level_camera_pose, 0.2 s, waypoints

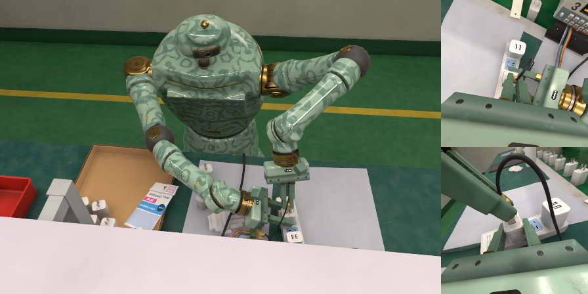R 148 975 612, 92 39 -7, -8 1 -100, 35. L 142 917 615, 5 87 -48, -100 1 -9, 8. Camera 1776, -3 74 67, 100 4 0
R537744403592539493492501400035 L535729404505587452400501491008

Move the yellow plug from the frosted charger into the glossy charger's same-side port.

R537745403591540493492501400025 L536727404505587452400501491000
